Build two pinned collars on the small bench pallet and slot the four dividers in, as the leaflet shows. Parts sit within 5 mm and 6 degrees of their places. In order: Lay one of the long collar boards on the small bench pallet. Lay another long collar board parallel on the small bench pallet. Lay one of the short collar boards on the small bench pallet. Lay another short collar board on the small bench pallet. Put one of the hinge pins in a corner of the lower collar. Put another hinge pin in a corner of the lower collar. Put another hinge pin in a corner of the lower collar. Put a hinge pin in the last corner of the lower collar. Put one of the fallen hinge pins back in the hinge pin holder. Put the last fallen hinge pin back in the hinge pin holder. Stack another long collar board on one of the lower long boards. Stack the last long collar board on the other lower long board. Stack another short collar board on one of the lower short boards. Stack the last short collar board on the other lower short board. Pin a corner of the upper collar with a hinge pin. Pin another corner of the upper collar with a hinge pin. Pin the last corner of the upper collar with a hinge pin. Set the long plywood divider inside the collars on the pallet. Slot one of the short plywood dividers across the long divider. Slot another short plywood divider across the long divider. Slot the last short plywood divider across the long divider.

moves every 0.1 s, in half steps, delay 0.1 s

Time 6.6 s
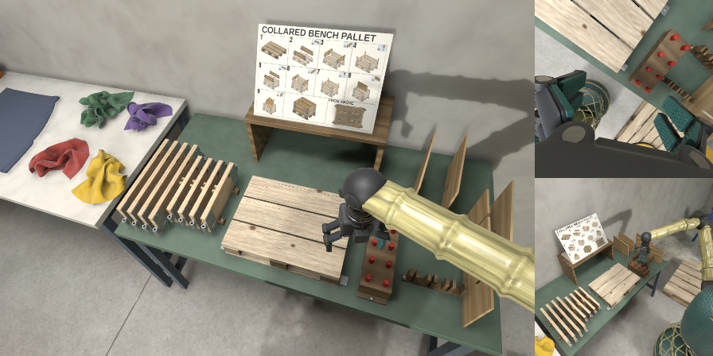C552 R535690342500600500600500499112e610618249

hold
B500500504
B500500514
B500500527
R496500501 B500500540
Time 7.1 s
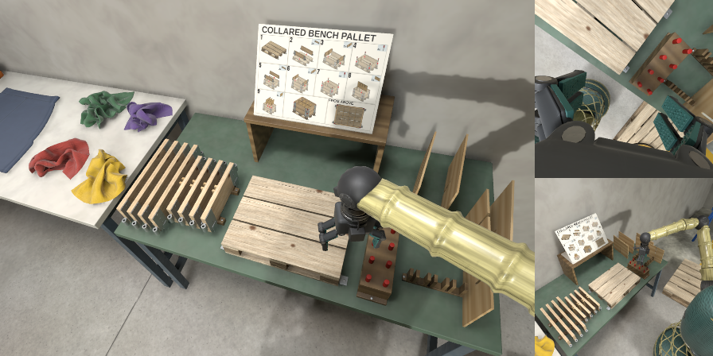C552 R528690345500600501600500503112e607618255

R496500501 B500500552
R496500501 B500500562
B500500569
R496498499 B500500573
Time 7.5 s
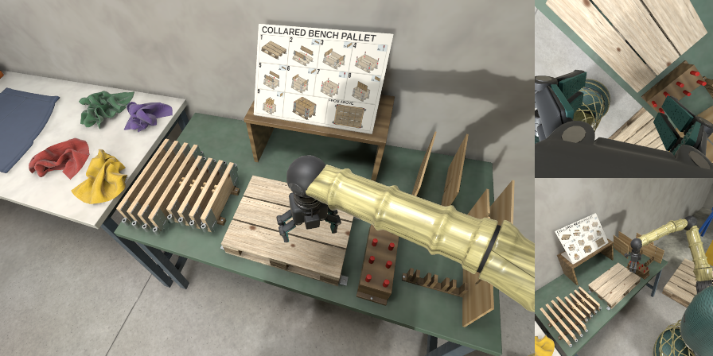C552 R498690355500600500598500521112e592618280

R496498499 B500500576
B500500576
B500500573
B500500566
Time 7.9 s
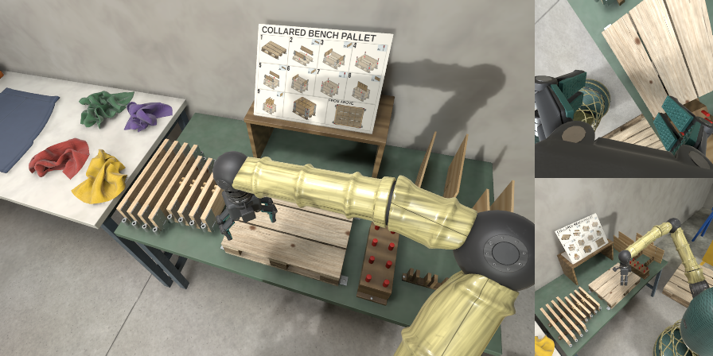C552 R459690359500600500591500542112e567617307

B500500558
R502498498 B500500548
B500500537
B500500524
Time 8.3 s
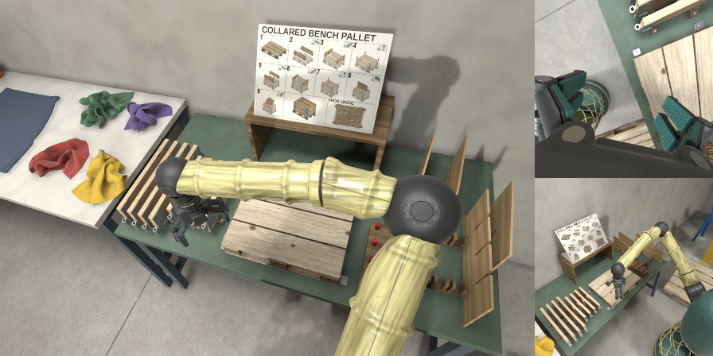C552 R433690357500600500584500555112e547617322

R502500498 B501500509
R504500499 B508500495
R504500501 B520500481
B534499468
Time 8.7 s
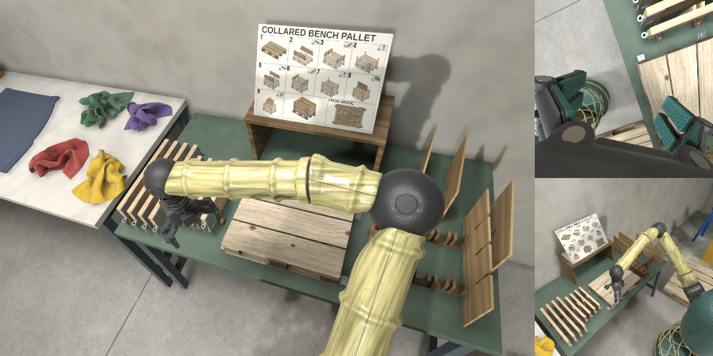C552 R433689360500600501584500554112e546618324

R499504504 B546498457
R502500502 B554497449
B559497446
R502500500 B560497446
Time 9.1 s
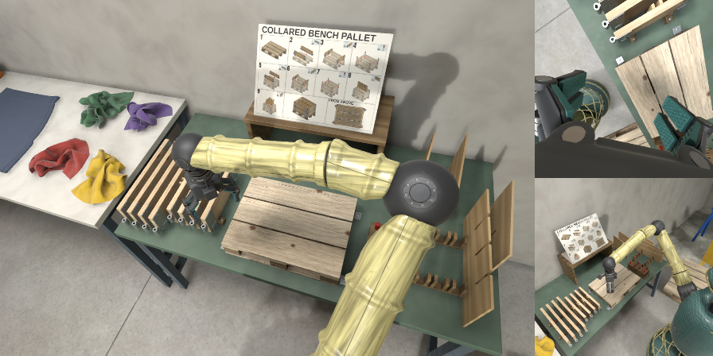C552 R447689381500600500591500542112e555618329

B559497448
B552498454
R498498498 B542498463
B529499473
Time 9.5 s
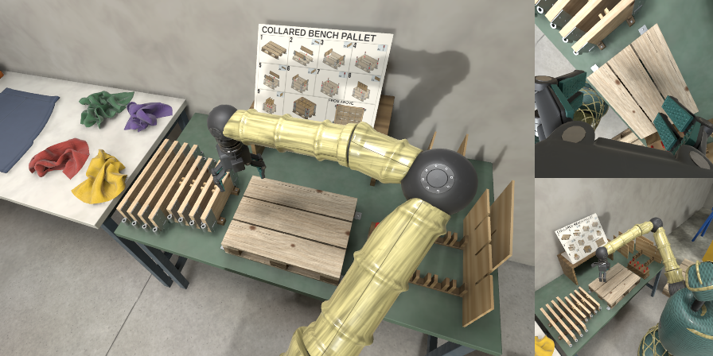C552 R466690402500600500596500527112e563618333

B515499487
R497498497
hold
hold
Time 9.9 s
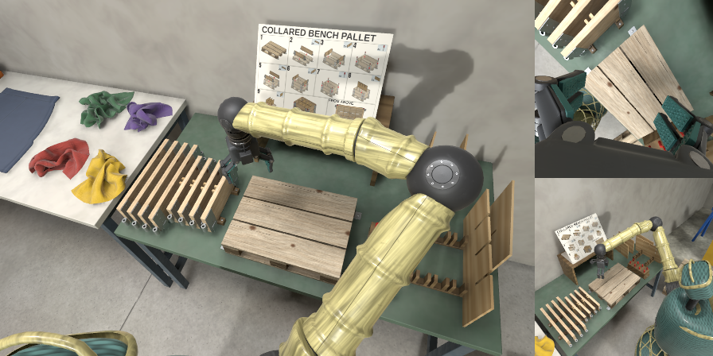C552 R466690403500600500596500527112e564618334

hold
hold
hold
hold
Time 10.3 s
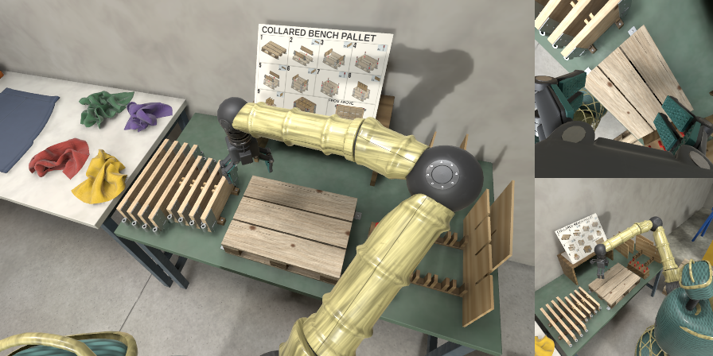C552 R467690403500600500596500526112e564618334

hold
R488500506500502500460 B500500500
R473500512500504500460
R446502523500510500460
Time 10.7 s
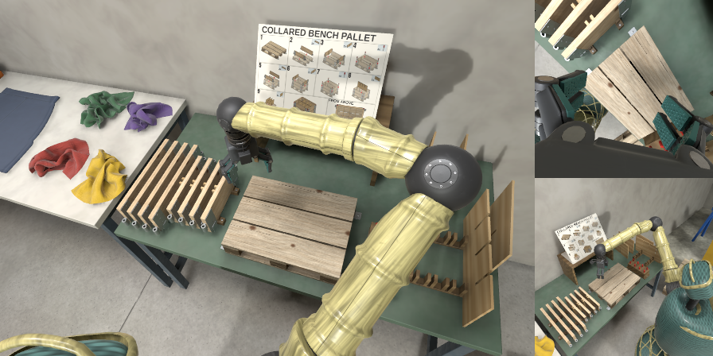C552 R464690404500600500597500525094e562616336

R423504534500514500460e425472543
R406506543500516500464e409474551
R399506547500518500500e400476553
R397506549502518500500e394480550
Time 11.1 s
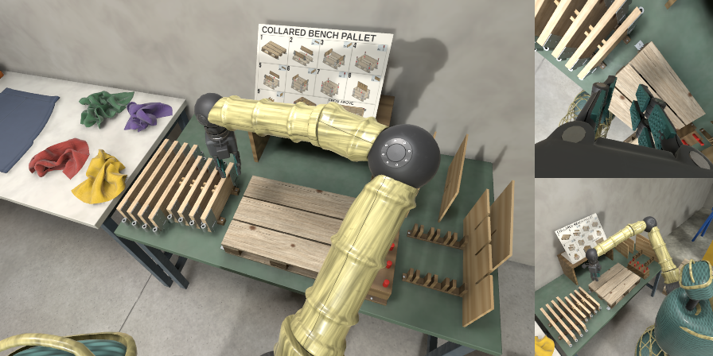C552 R446691413500600500599500513034e543611346

R395506548502518500500e393484548
R395506548502520500500e393492546
R394504550502520500500e392498543
R394506550502518502500
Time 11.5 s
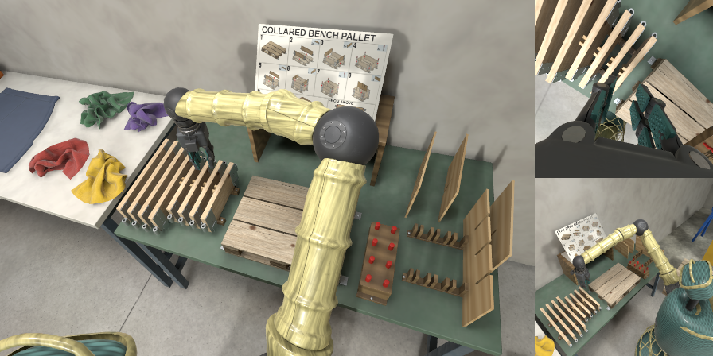C552 R423692423501600500600499499034e519609356

R395506548502518502500
R397506549502518500500e392512535
R397506549502520500500e392520535
R397506549500520500500e391526531
